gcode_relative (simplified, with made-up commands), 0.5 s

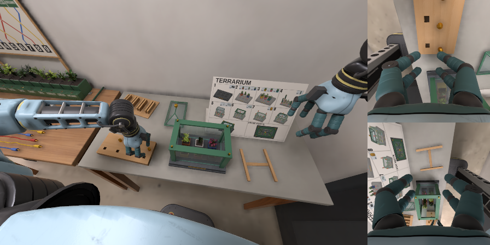R 442 -260 320, 0 0 -100, -99 -11 0, 60, tips 19 -38 131, 19 38 131, -19 38 131, -19 -38 131. L 323 258 119, 0 0 -100, 100 1 0, 30, tips 19 23 131, 19 -23 131, -19 -24 131, -19 23 131. Base. Head 15 53. Camera 126 19 635, 58 15 -80, 26 -97 0

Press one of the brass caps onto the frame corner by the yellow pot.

T1 G91 G1 X-0.5 Y0.0 Z0.2 A0.0 B0.0 C0.0 S59.8
T2 G91 G1 X25.3 Y43.6 Z-14.2
